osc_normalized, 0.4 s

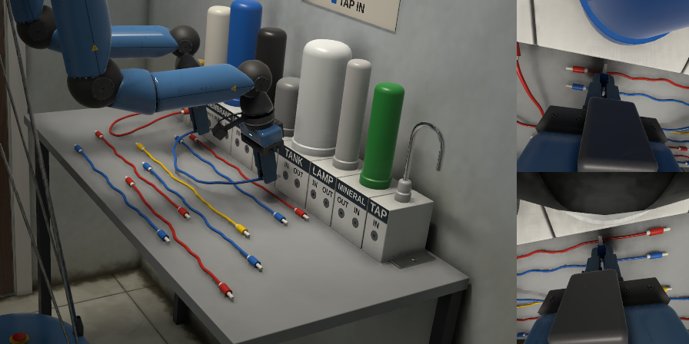R 512 -248 53, 26 0 -97, -1 -100 0, 12. L 517 61 53, 26 -1 -97, -1 -100 1, 12. Base. Camera -358 -1495 684, 52 77 -38, 84 -53 9

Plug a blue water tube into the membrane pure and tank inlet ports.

[0.004, -0.005, -0.002, 0.000, 0.000, 0.000, 1.00, 0.004, -0.005, -0.003, 0.000, 0.000, 0.000, 1.00, 0.000, 0.000, 0.000]
